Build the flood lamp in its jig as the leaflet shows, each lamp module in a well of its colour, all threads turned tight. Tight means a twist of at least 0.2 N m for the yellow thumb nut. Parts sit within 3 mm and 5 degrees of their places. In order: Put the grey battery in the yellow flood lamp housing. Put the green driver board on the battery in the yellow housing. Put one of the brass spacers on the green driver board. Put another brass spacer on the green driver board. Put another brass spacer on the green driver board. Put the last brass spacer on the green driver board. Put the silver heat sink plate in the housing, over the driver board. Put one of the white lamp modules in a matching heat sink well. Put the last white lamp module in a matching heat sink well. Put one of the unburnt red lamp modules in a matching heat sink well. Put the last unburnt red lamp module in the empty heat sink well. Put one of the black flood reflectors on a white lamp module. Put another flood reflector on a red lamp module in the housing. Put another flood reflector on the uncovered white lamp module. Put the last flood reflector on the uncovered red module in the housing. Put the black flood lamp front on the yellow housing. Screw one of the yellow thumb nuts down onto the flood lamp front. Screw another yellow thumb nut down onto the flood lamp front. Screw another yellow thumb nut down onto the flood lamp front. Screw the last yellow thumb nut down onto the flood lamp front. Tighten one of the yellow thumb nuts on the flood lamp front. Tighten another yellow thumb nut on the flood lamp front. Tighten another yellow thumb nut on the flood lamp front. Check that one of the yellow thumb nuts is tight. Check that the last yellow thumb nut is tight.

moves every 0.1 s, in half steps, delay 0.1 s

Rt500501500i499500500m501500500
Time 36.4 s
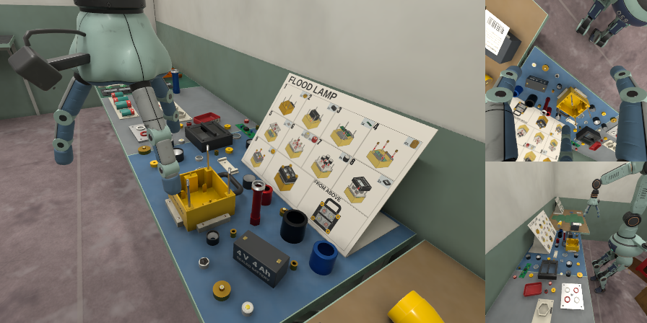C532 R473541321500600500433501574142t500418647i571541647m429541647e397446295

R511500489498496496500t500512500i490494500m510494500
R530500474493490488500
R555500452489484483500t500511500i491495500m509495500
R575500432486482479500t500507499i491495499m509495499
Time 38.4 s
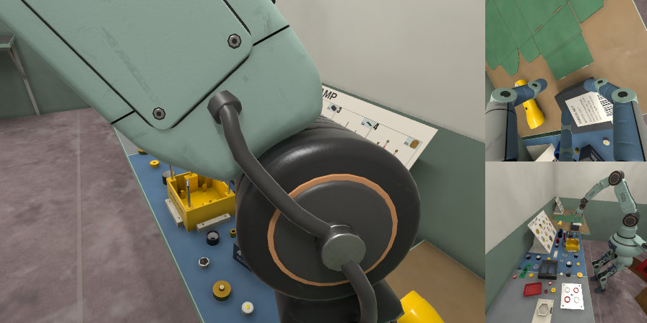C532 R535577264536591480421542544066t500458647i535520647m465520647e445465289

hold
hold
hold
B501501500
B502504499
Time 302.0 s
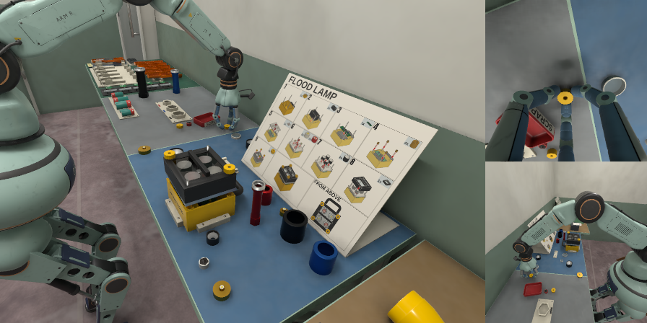C532 R493609490500600500476500403023t500480647i515509647m483510647e433497451

Rt500512494i484491491m516490491
Ri486492492m514491492
R500488498
R500466496500496500500
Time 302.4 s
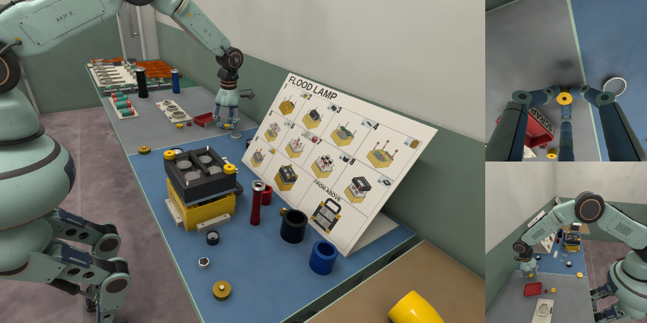C532 R493609490500600500476500403019t500481646i513508645m484509646e433497451

R499454486500478500500t500512495
R496456472500448500500
R497458462500428500500
R497460458500422500500
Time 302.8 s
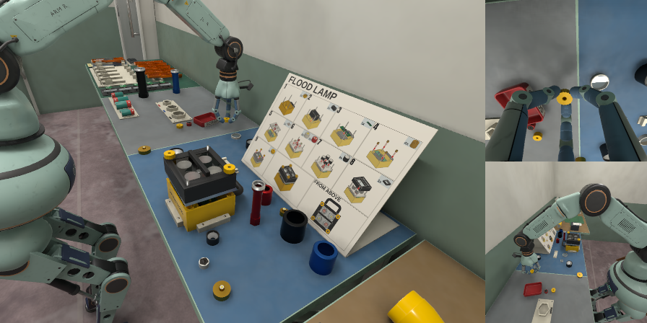C532 R492600486501600500502500400019t500481646i513507645m484509646e431491448

R497460458498418500500
R497460460498416500500
R497462458500414502500
R497462458500410502500
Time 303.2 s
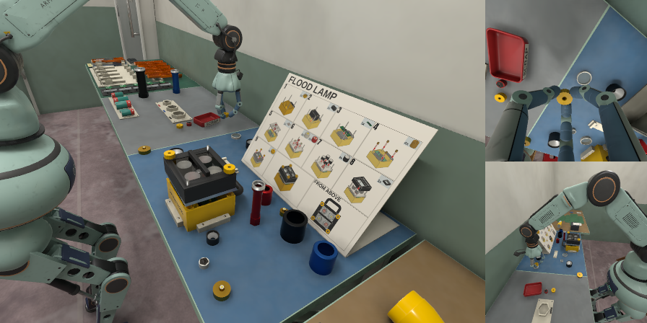C532 R492591477501600500560500420019t500481646i513507645m484509646e427482442

R497462458500408500500
R497462460500406500500
R497462458498404500500
R497464456498402500500i488492493m513490492
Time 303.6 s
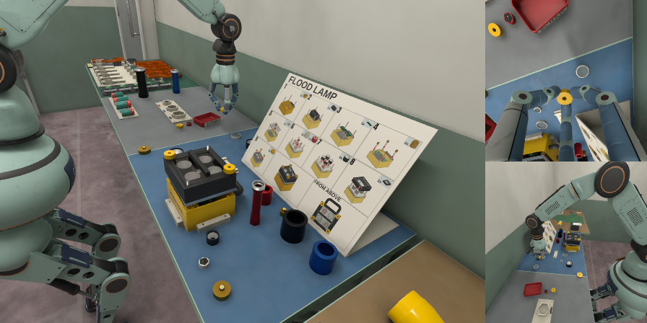C532 R491583467500600500597500478019t500481646i513507645m484509646e424475437

R497466456500400500500
R497466454500400500500
R497468454498400500500
R496472452498400500500
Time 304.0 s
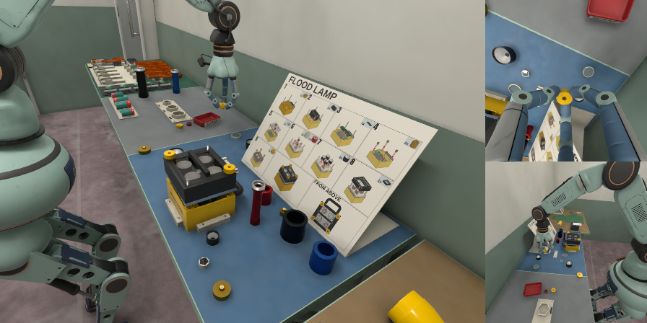C532 R490575457501600500586499551019t500481646i513507645m484509646e420469431

R498474452498402502500
R496478448498402502500
R496482446500404500500
R496486446500406500500
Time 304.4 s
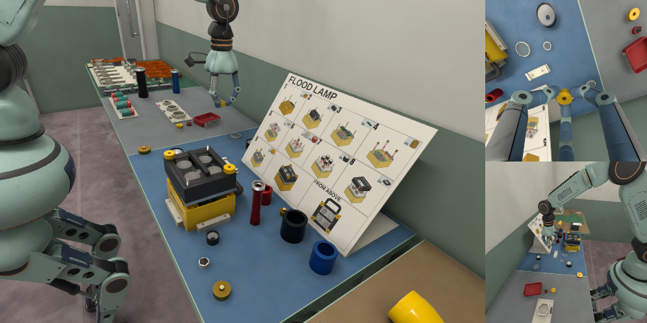C532 R489570446500600499530500596019t500481646i513507645m484509646e417465426

R496490444498408500500
R496496444498412500500
R496500444500414500500
R496502444500418500500
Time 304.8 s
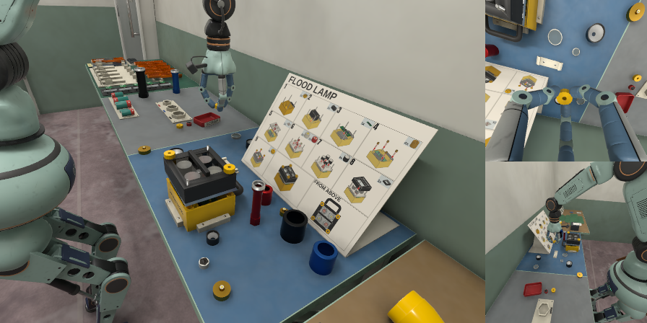C532 R488568434501600499463501593019t500481646i513507645m484509646e414462421

R496502442498420500500
R496502442498420500500
R495502438498438500500
R495502428500468500500
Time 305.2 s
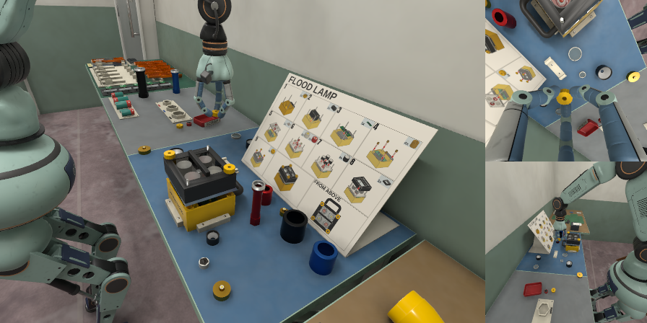C532 R487569421501600499417501556019t500481646i513507645m484509646e413460417

R494504418500488500500t500513494i488494494m513490493
R493504408
R494504414
R495504430
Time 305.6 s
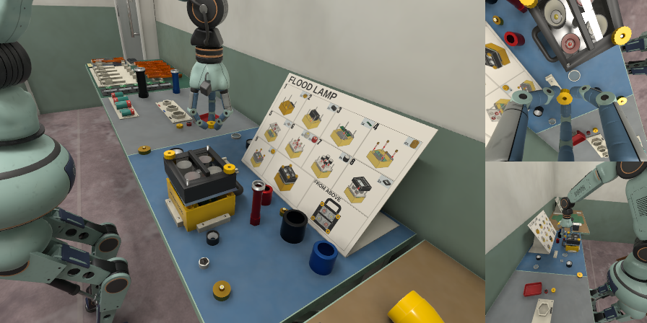C532 R485569403501600500412501548019t500481646i513508645m484509646e412459411

R497504456
R499502482
hold
hold
